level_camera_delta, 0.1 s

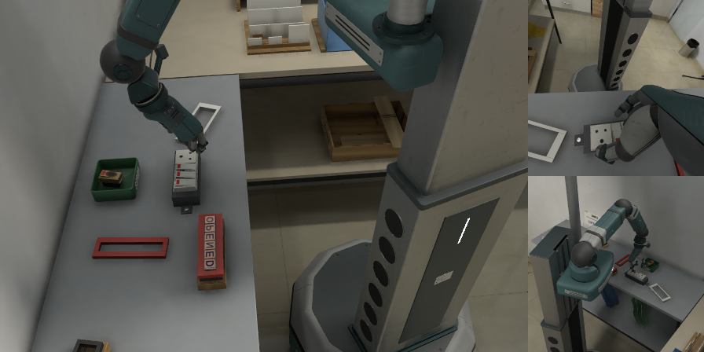R -182 673 778, -14 89 44, 80 37 -48, 39, tips 15 10 124, 15 84 125, 6 43 74. Base. Camera 779, -2 71 70, 100 2 0

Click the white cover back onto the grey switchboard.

R500500521508536516502t500499500i500501500m500500500 B500500500
